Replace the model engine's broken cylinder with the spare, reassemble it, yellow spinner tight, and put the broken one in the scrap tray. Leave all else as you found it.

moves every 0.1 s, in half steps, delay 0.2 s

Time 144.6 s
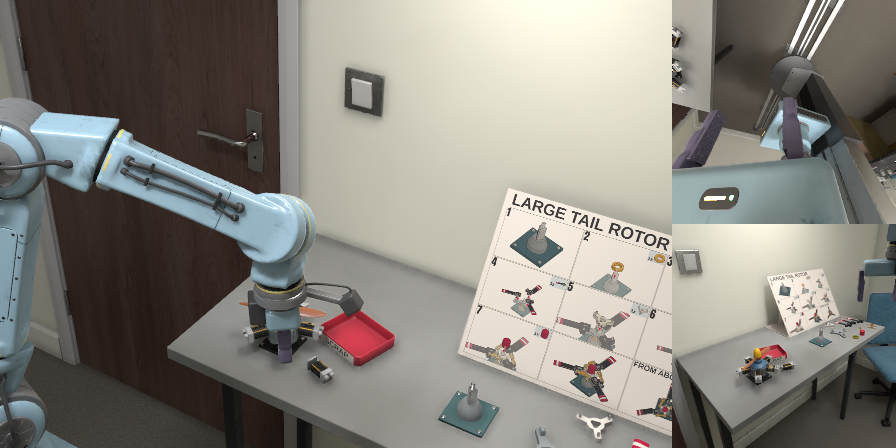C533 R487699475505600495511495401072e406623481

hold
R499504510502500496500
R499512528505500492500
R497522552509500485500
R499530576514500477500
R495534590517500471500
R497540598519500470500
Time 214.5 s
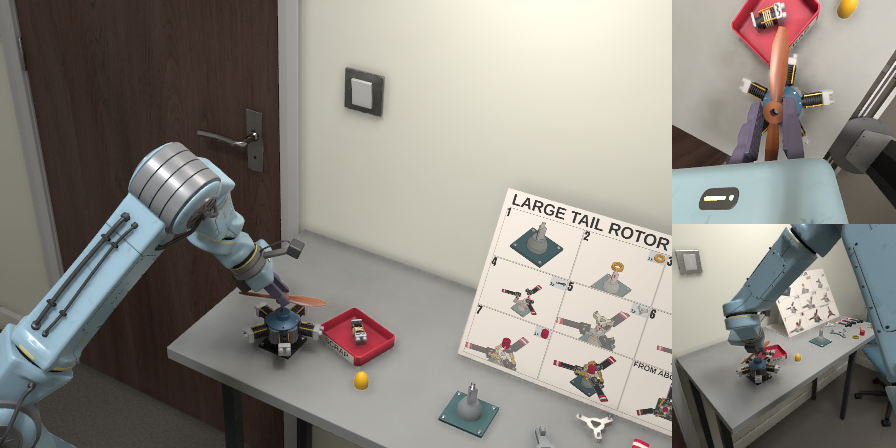C533 R483747566558581505509500400023e449649503

R500516500
R500512500
R500508500
hold
hold
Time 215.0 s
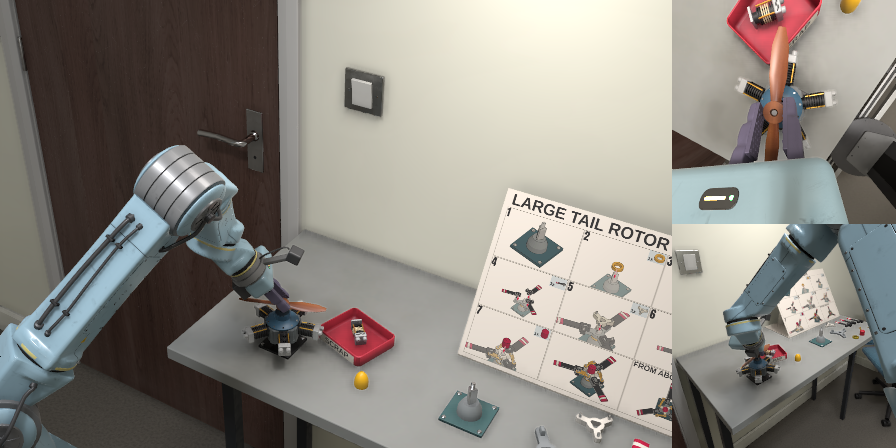C533 R483750566558581506509500400023e451651505

R500506496
R499504494
R500504496
R500500500
R500500504
R501500506
hold
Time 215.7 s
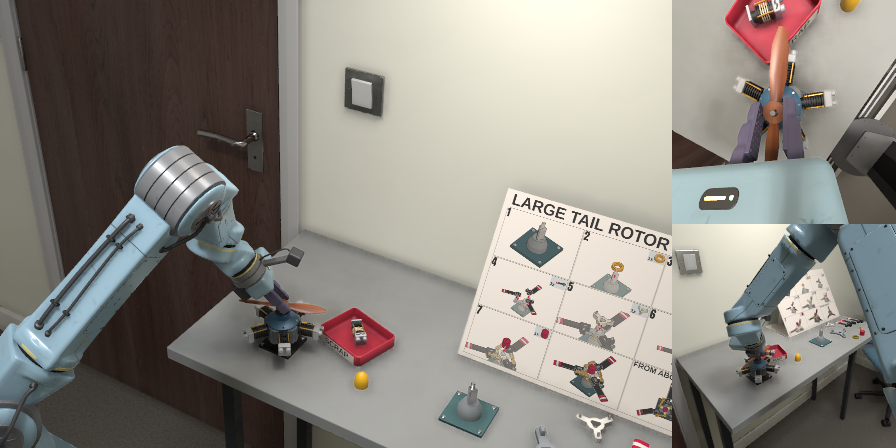C533 R483751566558581506510500400023e451651505

hold
R500500502
R500502500
hold
hold
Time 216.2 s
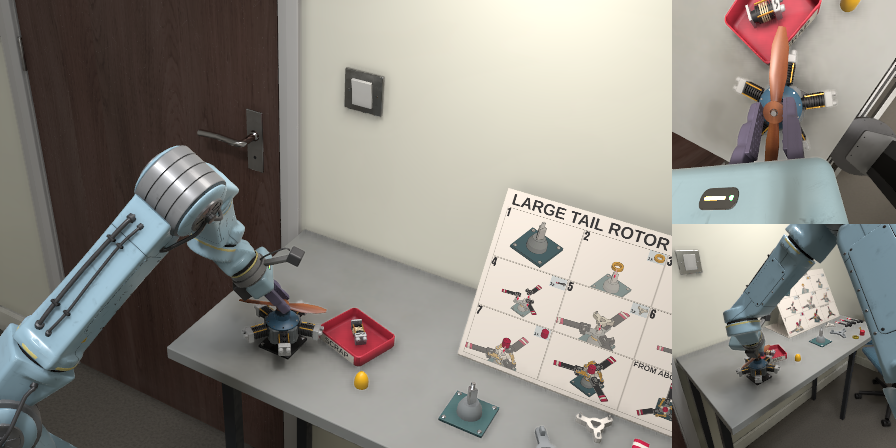C533 R483751566558581505509500400023e451652505

hold
R500506500
R500510500
R500512500
R500508500
hold
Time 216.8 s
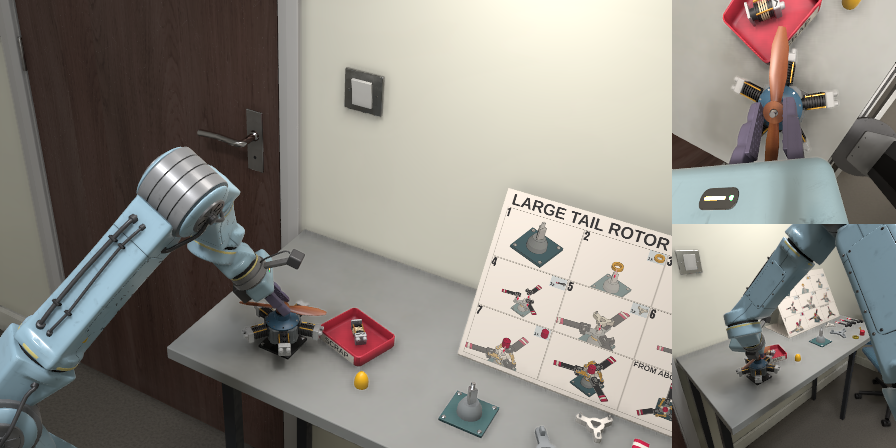C533 R483752566558581505509500400023e451652505

R500504500
hold
hold
R500504500500500500515
hold
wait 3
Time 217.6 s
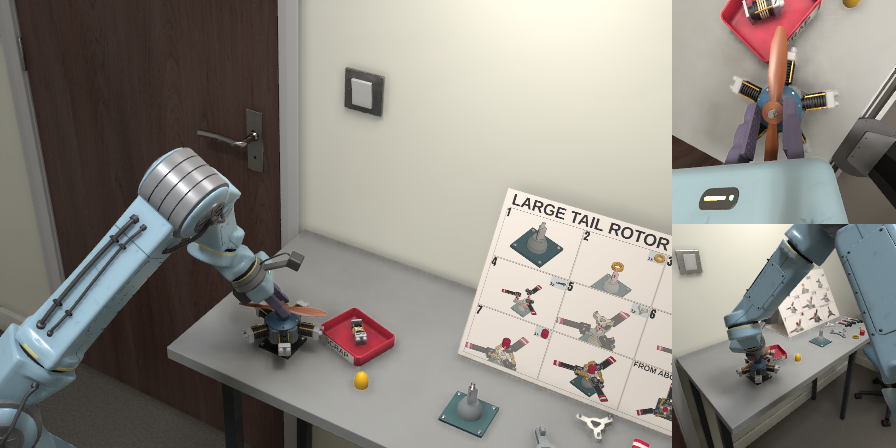C533 R483753566558581506509500400032e452653506

hold
R500500500
R500500496
R500488496e501496490
R502472498
R504448496502504502500
R509424491503508506500
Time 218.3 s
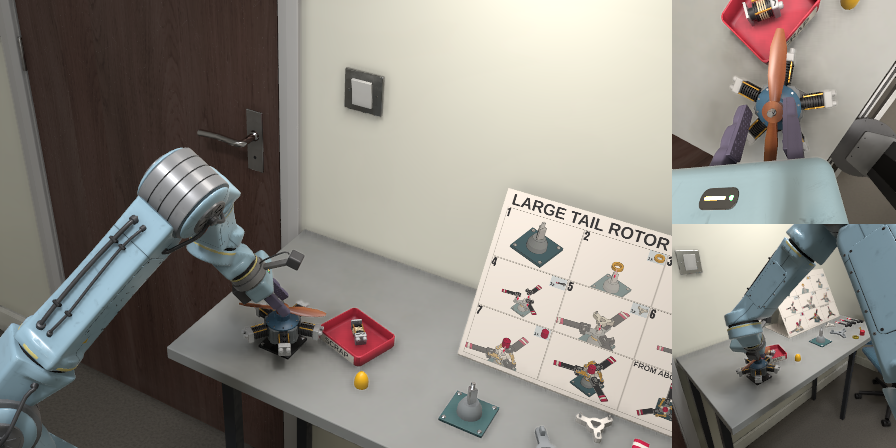C533 R483752565558581506510500400038e452652505

R527436474510518517500
R551478455519536530500e531504431
R568522442522548540500
R568548440518552542500
R564558444514552540500
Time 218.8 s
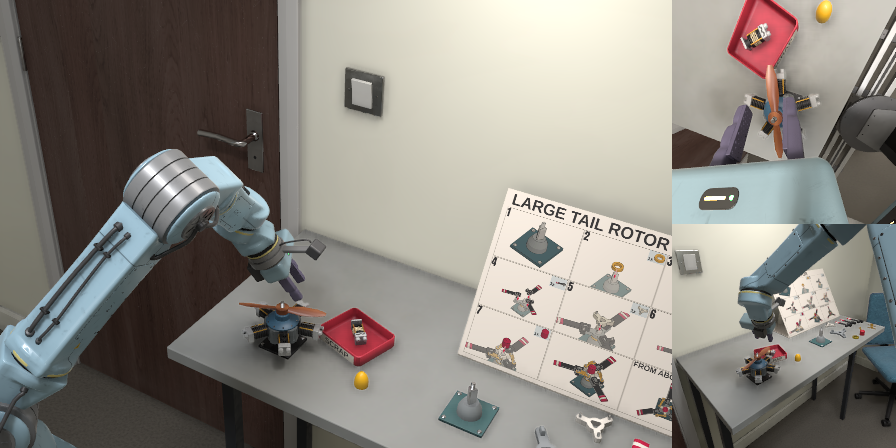C533 R489739560548588504493508401038e450646493

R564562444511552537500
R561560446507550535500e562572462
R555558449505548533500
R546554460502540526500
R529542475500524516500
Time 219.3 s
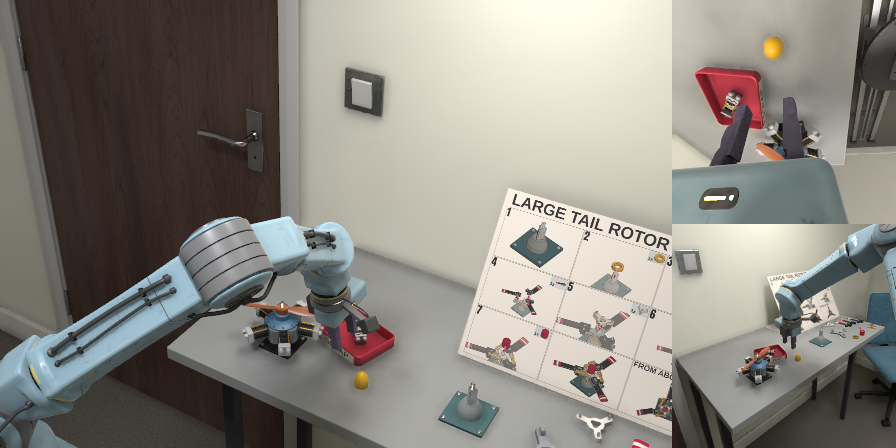C533 R508755543511599501440507421038e468663480

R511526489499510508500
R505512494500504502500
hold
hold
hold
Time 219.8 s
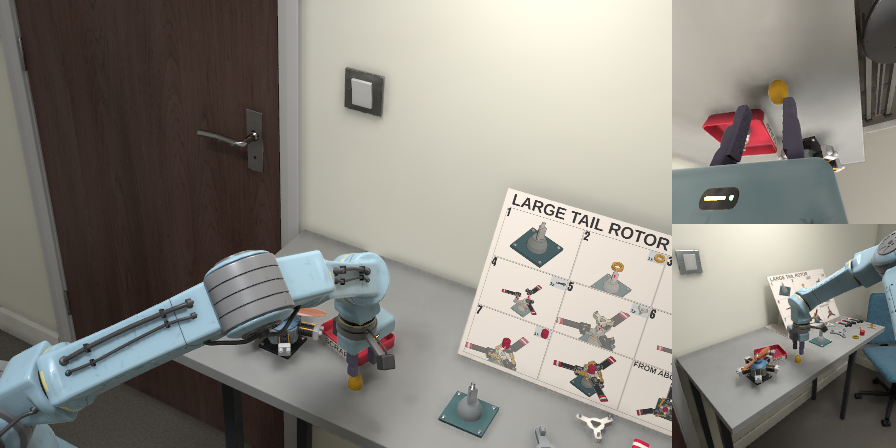C533 R514764538500600500427500432038e475673477

R486500499
R468500495
R453498491
R445500489
R451500489
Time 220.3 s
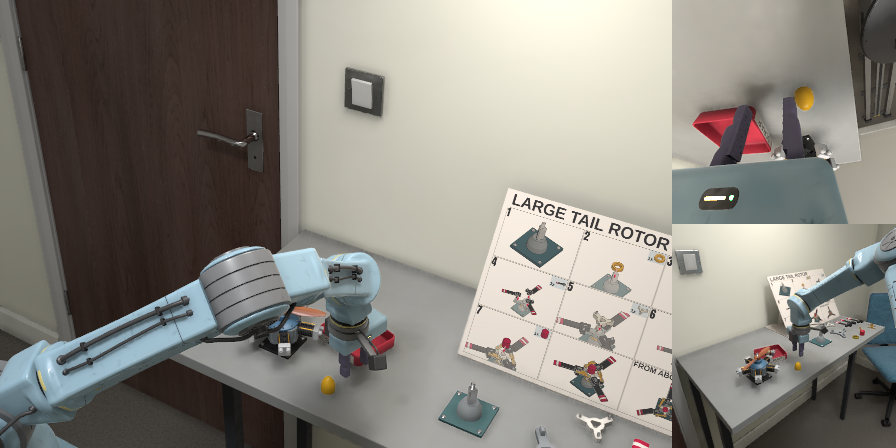C533 R509764537500600500427500432038e474671476

R465500493e493488489
R482500498
R494502499
hold
hold
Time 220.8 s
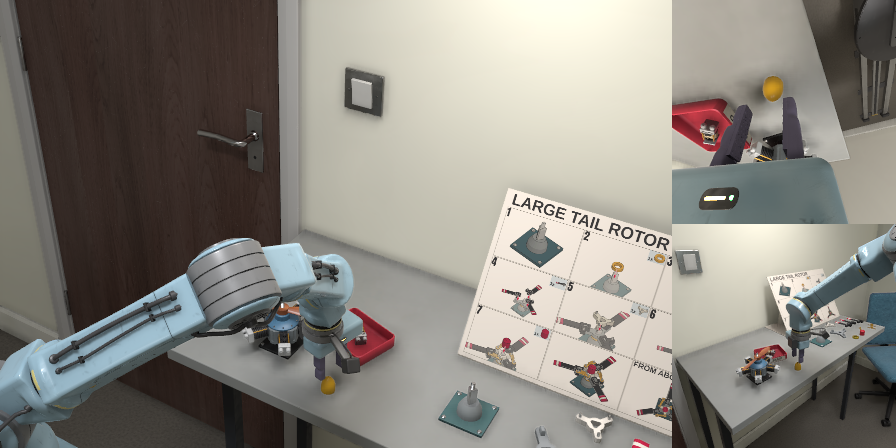C533 R500763535500600500427500432038e471666473

R500512500
R500526500
R500532502
R498532502
R498530500
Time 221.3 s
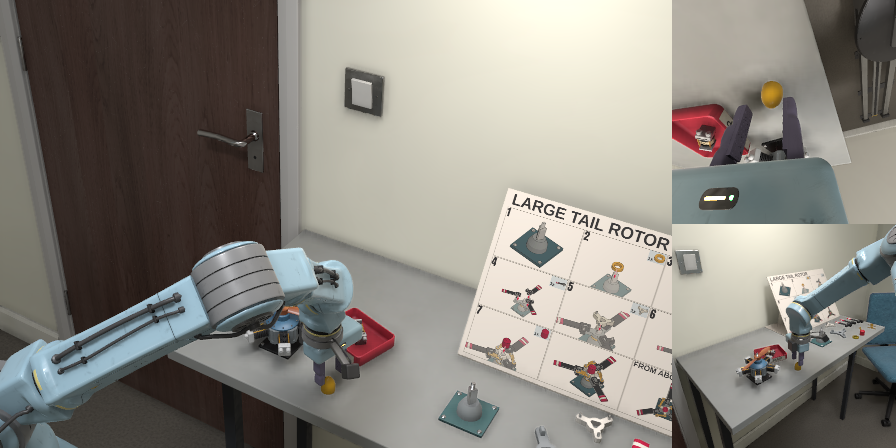C533 R500767535500600500427500432038e472668474

R500526500
R500514500
hold
hold
R502500502500500500462
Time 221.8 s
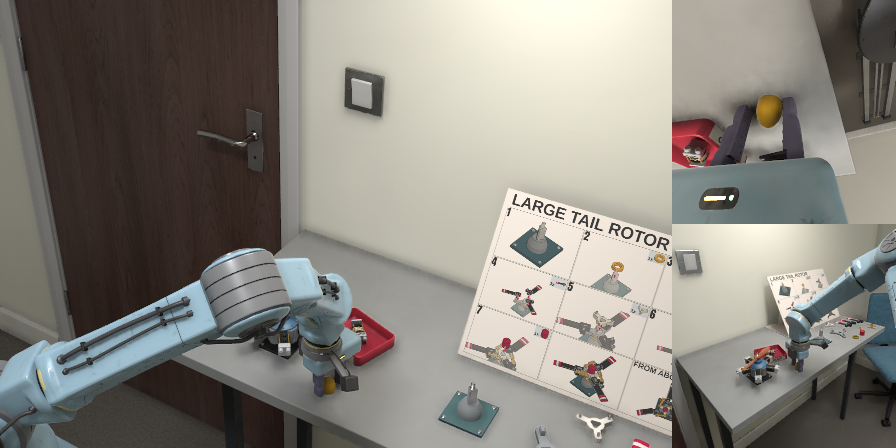C533 R499773535500600500427500432038e474672476

R506500503
R504500502
R502496500
R500480502
R498460502500498500500
R493434509500486500500e481468492
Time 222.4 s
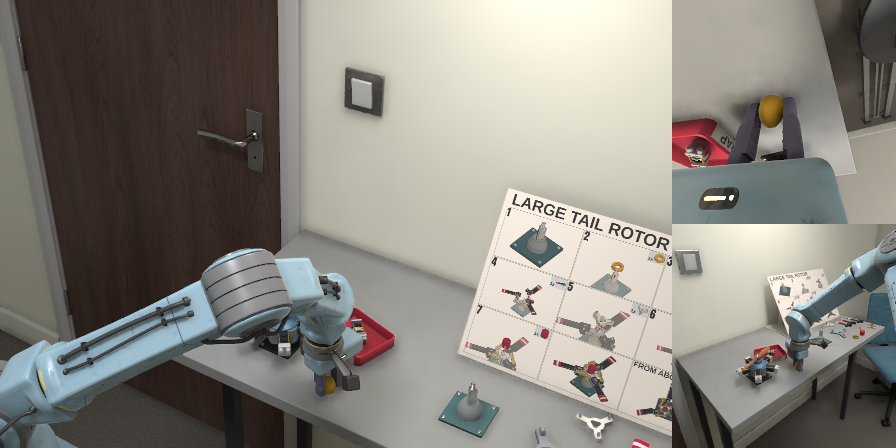C533 R500773536500600500427500432025e474672476

R486414523500472500500e474462496
R476412542498452500500e475464510
R464420559498430500500
R455436574500410500500
R450454580500400502500
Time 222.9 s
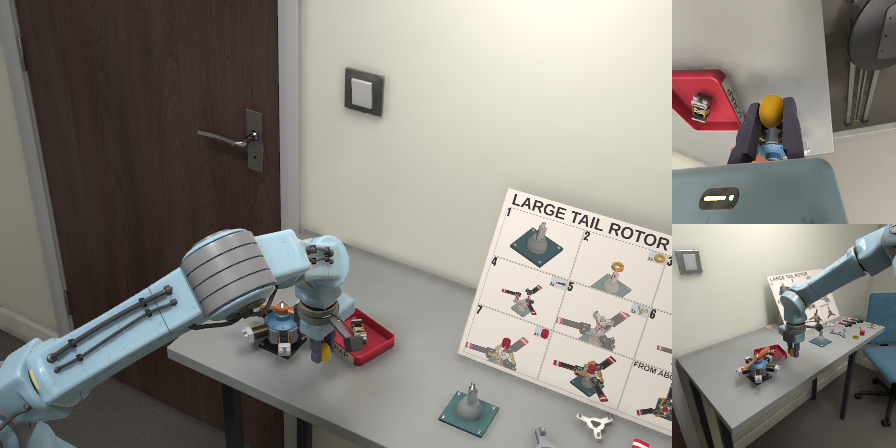C533 R497755541500600500443500418024e469663476

R452472582498400502500e501510550
R454488578500406500500e505518551
R469508553500434500500e506520539
R483522527500466500500
R495520510500486500500
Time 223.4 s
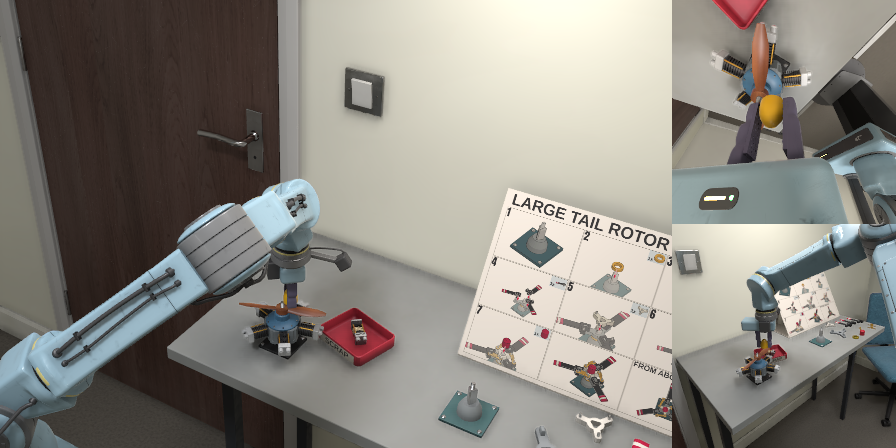C533 R484744562500600500528500404024e467663488

hold
hold
hold
R500502500
R500504500
R500510500
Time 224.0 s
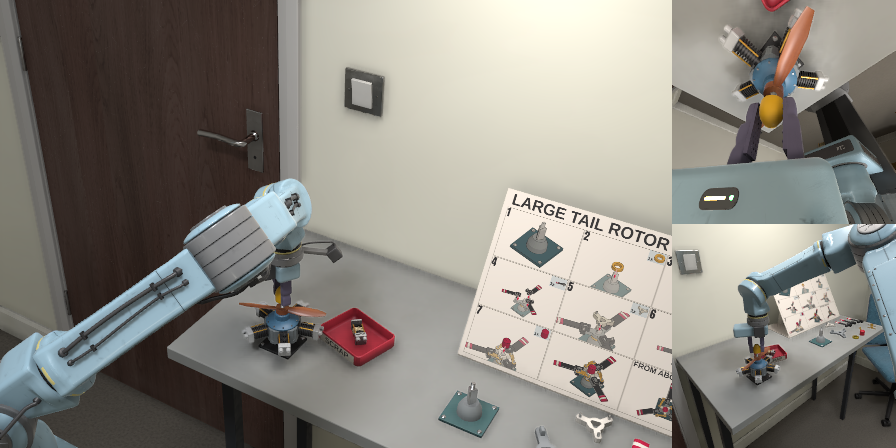C533 R482747566500600500543500410024e468665491

R500514500
R500510500
R500504500
hold
hold
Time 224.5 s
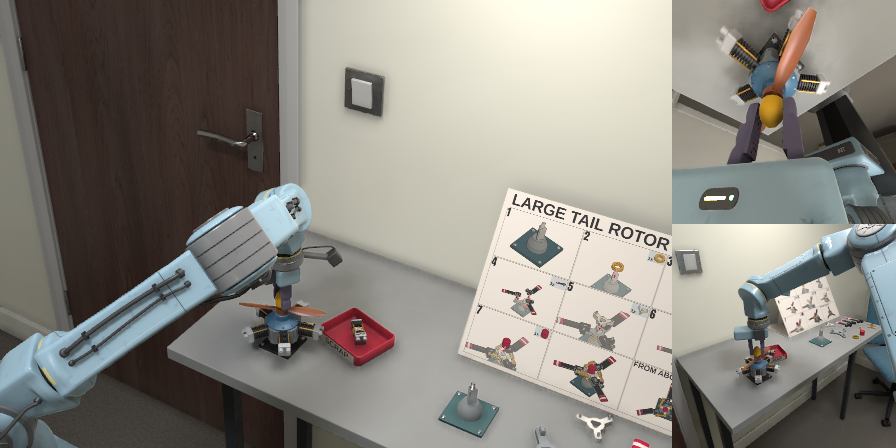C533 R482749566500600499543500410024e469666492

R500502500
R500506500
R500508500
R500506500
R500506500500500500500
hold
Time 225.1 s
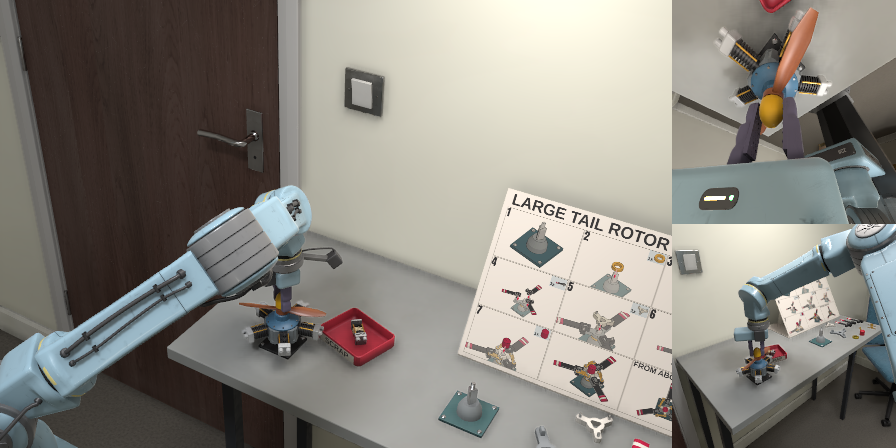C533 R482750566500600500543500410024e469667492

hold
R498506498500524500500
R494506497500554500500
R492506499500580500500e470466521
R490506499500598500500e444442541
R490506501500604500500e437444546
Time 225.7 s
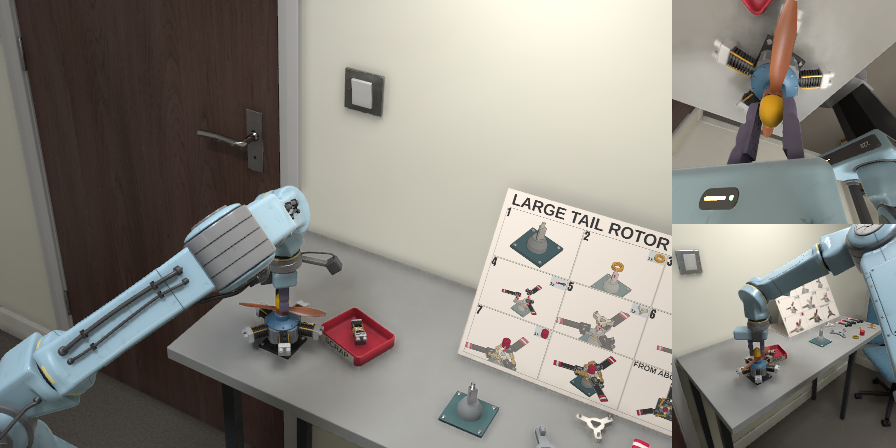C533 R481750566500600500517500402024e468666492

R490504503502604500500e452464536
R491504505502606500500
R491504505502606500500
R493504507500608500500
R495504508500610500500
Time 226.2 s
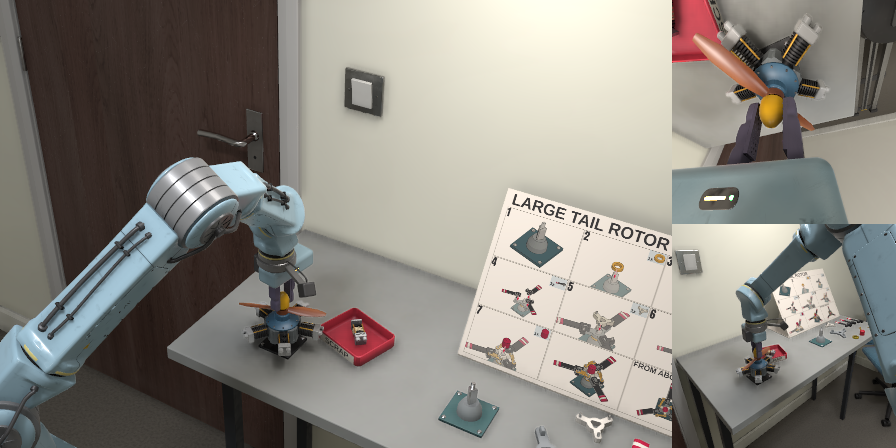C533 R479750567500600500428500430024e455654502

R497504510500610500500
R499504510500610500500
R501502508502608500500e482494524
R503502508502608500500e482496522
R505502507500610500500e479498526
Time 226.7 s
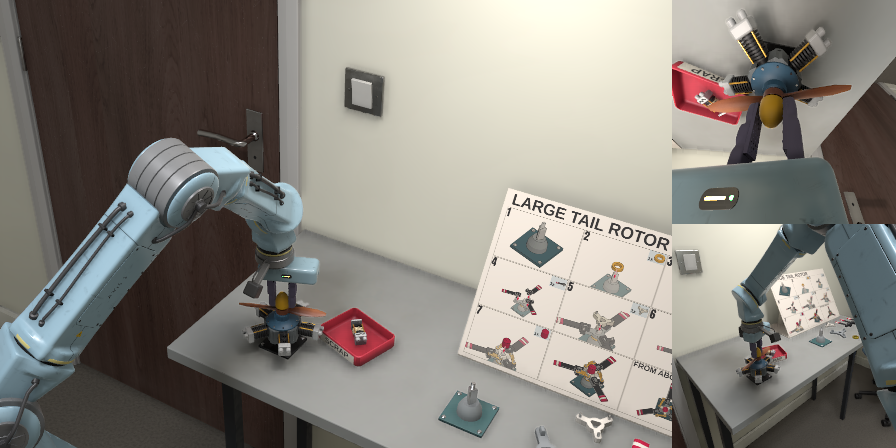C533 R478750569500600500403500525024e448651510

R505502507500612502500
R508502505502610502500
R508502503502610502500
R508502501502610502500
R508502499502608502500
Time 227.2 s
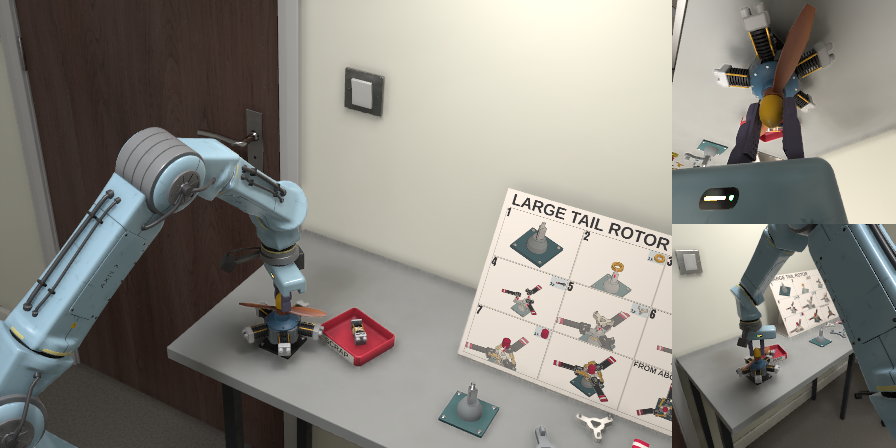C533 R480750571501600500461501592024e442651517

R508502497502610502500
R507500495502608500500
R507500495502608500500e482500516
R505500492502608500500
R503500490502610500500
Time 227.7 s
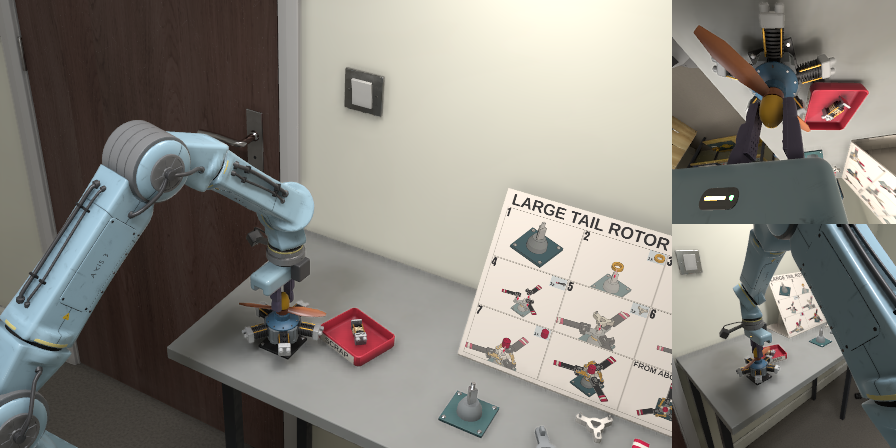C533 R483750571500600499566501576024e436651524

R501500490502608500500
R499500490502610500500
R497500490502610500500
R495500491502608500500
R495500491502608500500
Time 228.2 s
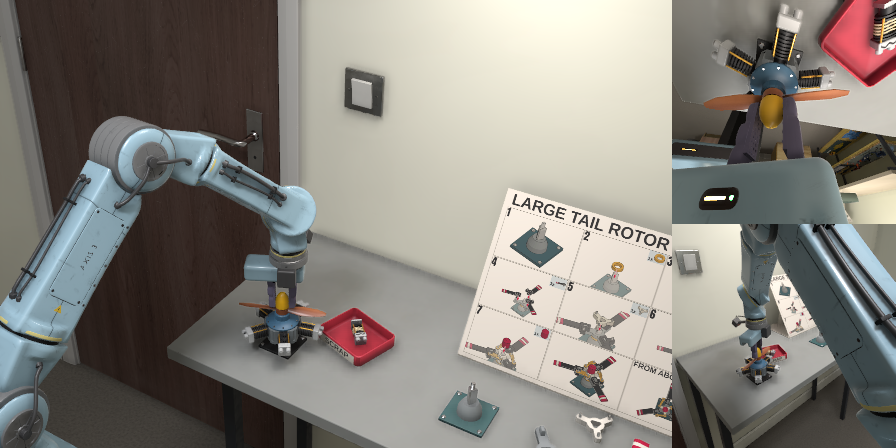C533 R484750568500600499598500483024e430651530

R493500493502608500500e472502521
R490500495502604500500
R492500497502586500500
R494500499502566500500
R494500499500556500500e464522537
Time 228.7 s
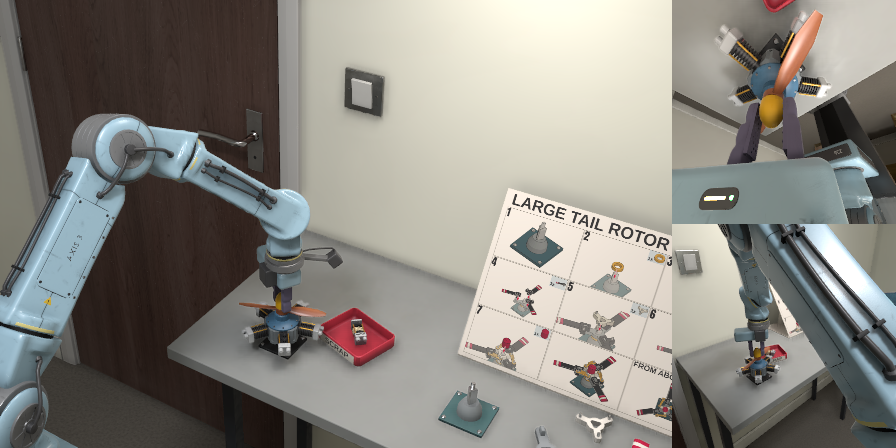C533 R482750566500600499539500408024e422653537

R494502497500554500500e446544563
R494502497500554500500e436566578
R496502498500554500500e438584582
R498500500500536500500e458568558
R500500500500514500500
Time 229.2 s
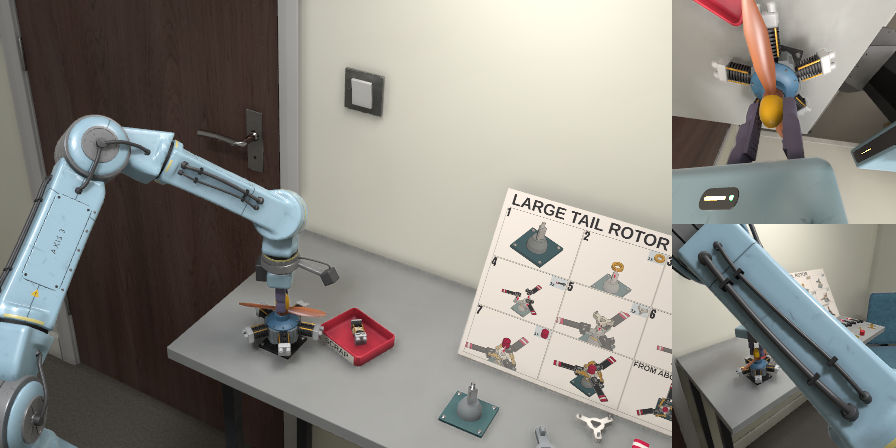C533 R481750566500600500491500400024e410662550

hold
hold
R502500498500498500511
hold
hold
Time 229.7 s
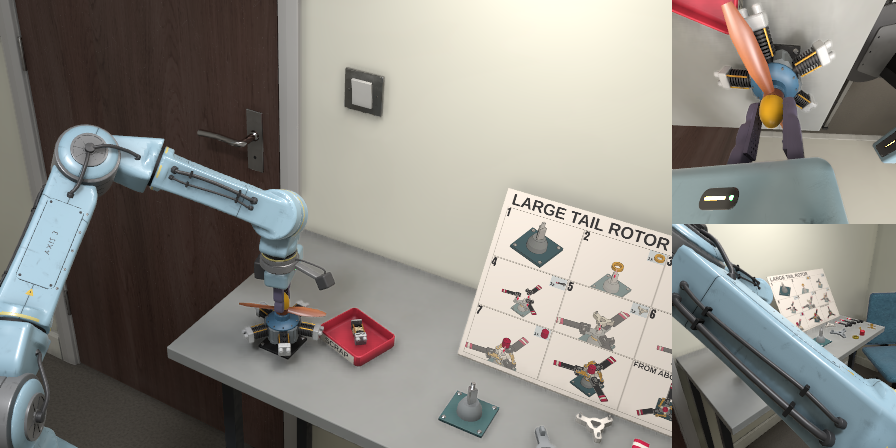C533 R480750566500600500475500403025e404670557

hold
R500500498
R499500494e494504503
R499500492500490500500e496502502
R503500494500468500500e505490492
R508498497500442500500
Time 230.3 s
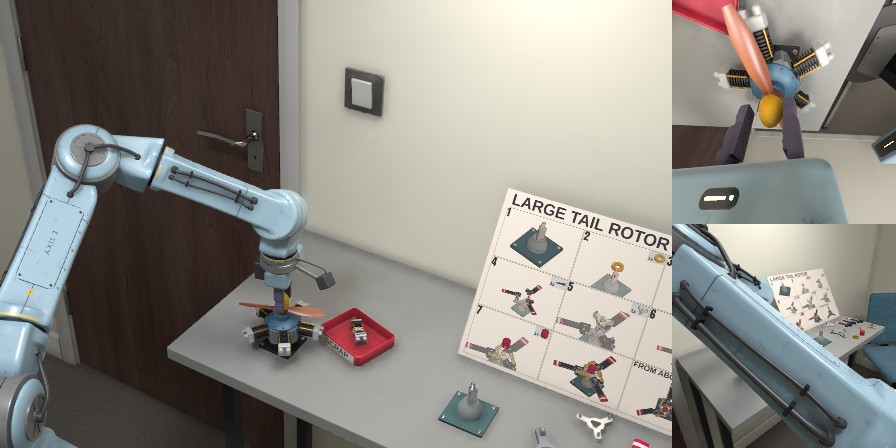C533 R480750565500600500475500403036e404670557

R512500501500414498500
R516500504500398498500
R514500505500394500500
R513500509500394500500
R511498511500392500500
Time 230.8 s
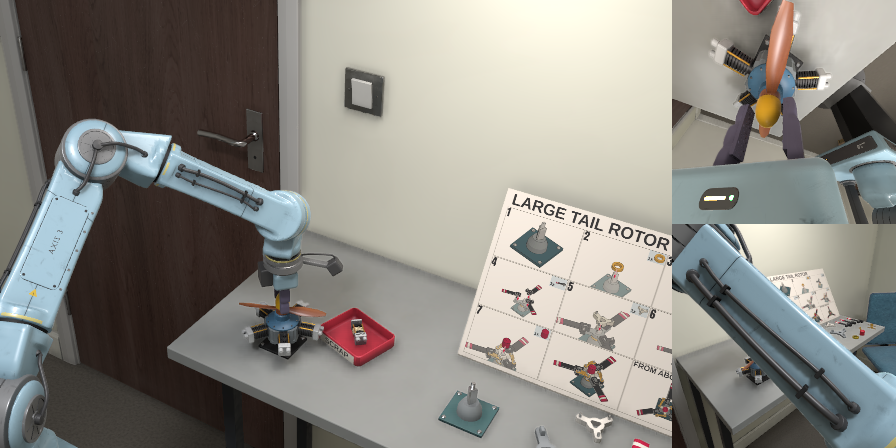C533 R482750565500600500527500404036e409664552

R507498513500392500500
R505500515500392500500
R503500514500394500500
R500500516500392500500
R496500516500394500500
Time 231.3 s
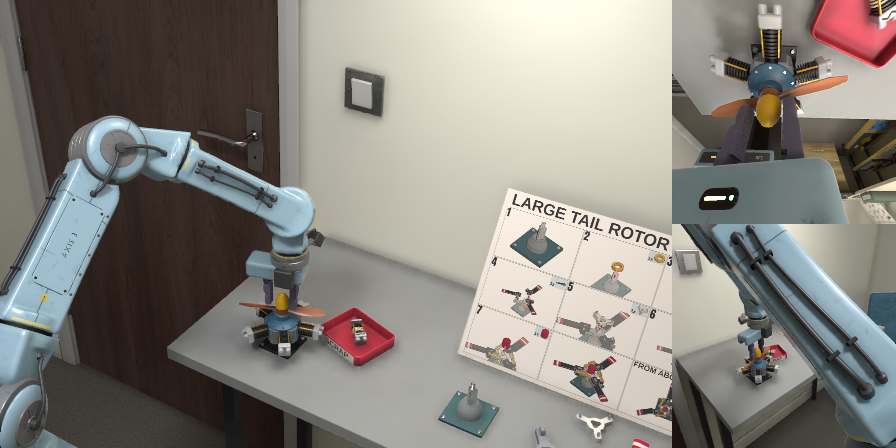C533 R485750568500600500598500482036e418658543

R493500513500394500500
R491500511500394498500
R487500509500394498500
R485500509500394500500
R485500505500394500500
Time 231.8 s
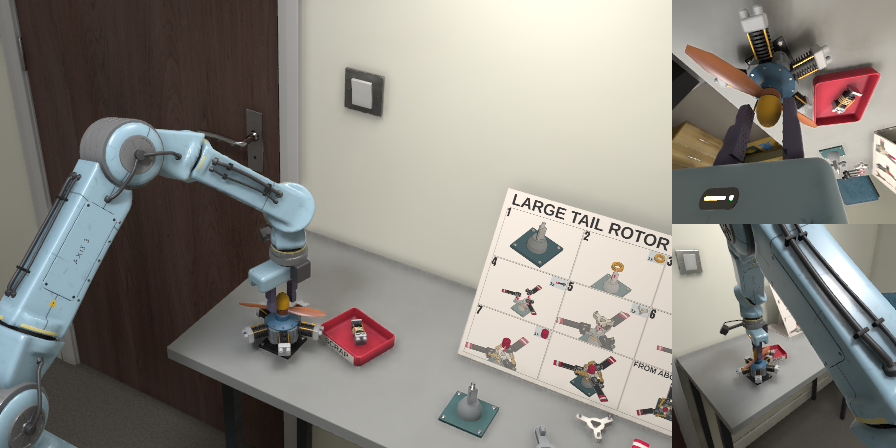C533 R484750571500600500574500568036e425654536

R486500501500392500500
R484500496498392500500
R484500495498394498500
R487500493500392498500
R489500489500392500500
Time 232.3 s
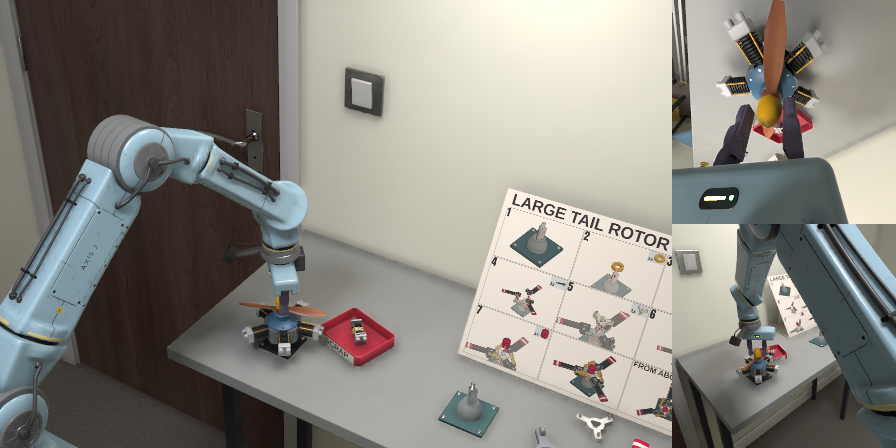C533 R480750572500600500471500596036e430651528

R491500487500394500500
R493500487500392500500
R497498486500392500500
R500500484500394500500
R504500484500392498500
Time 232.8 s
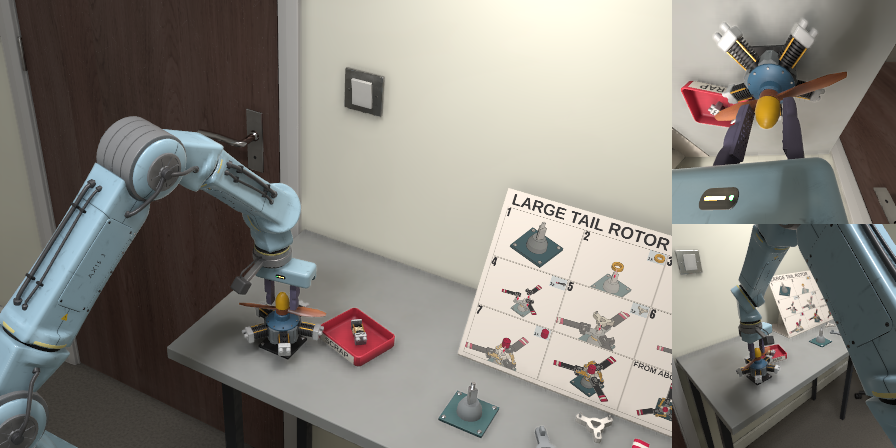C533 R477750569500600500403500525036e436648520

R505500486500394498500
R507502487498394500500
R511502489498394500500
R515500491500394500500
R515500493500394500500
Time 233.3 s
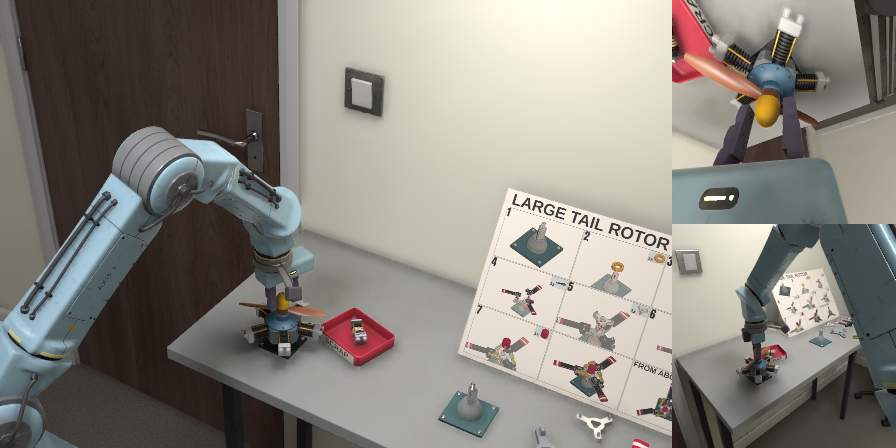C533 R478750566500600500428500431036e443648511

R514500497500392500500
R514500501500400500500
R512502503500420500500
R506500505500444500500
R502500504500472500500
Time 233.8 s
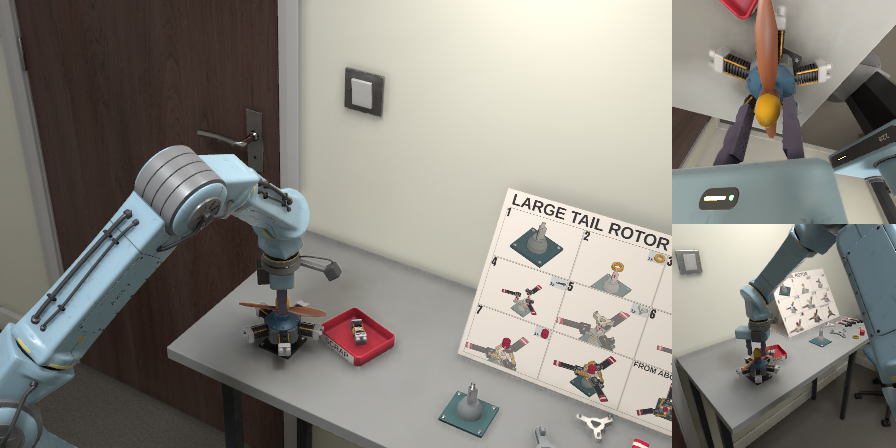C533 R481750564500600500510500400036e452652504

hold
hold
R498500502500502500465
R498500504
hold
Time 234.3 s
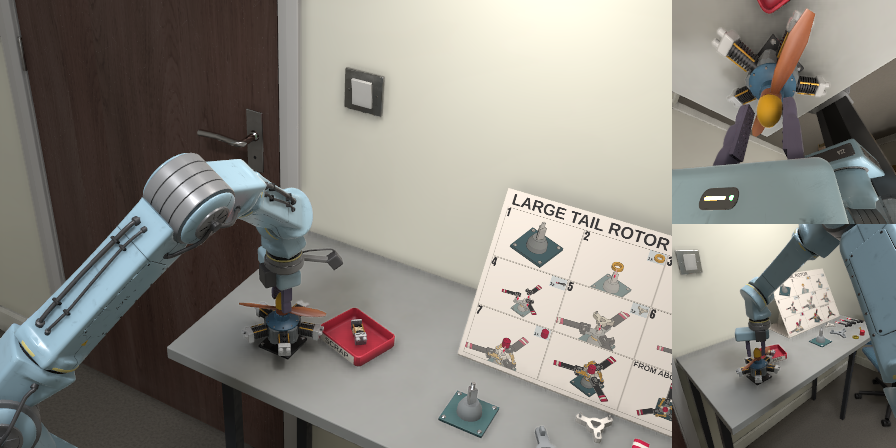C533 R483750565500600500544500410036e454653503

R500500502500504500500
R498500500500524500500
R494500499500550500500
R492500499500578500500
R490500499500598502500
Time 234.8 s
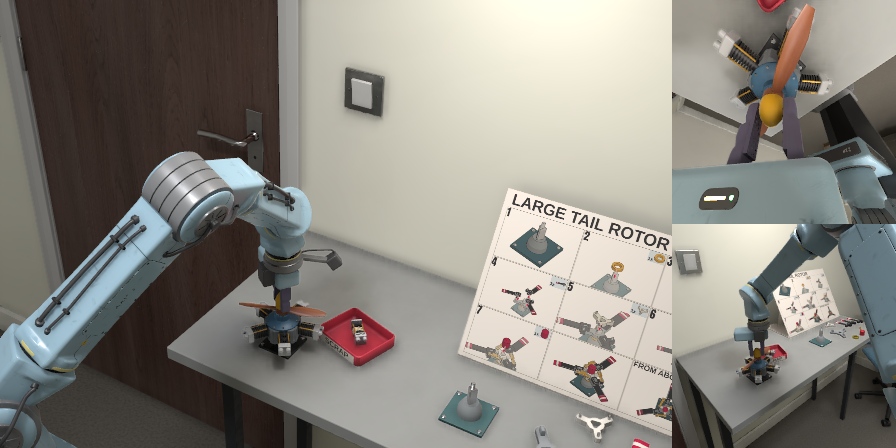C533 R482750566500600500540500408025e453653504

R490500501500606500500
R490500503502608500500
R491500505502608500500
R491500505502608500500
R493500507500606500500
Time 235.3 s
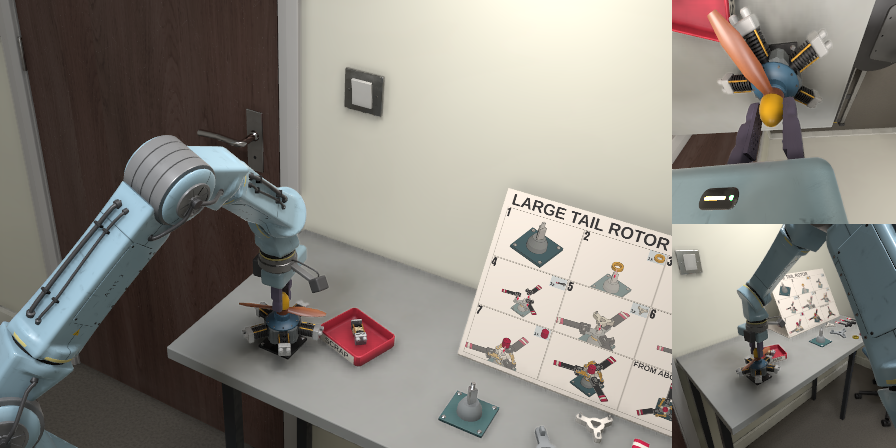C533 R479750566500600500450500413024e446650510

R495500508500606500500
R497500508500608500500
R499500508500610500500
R501500508500610500500
R503500508502608500500
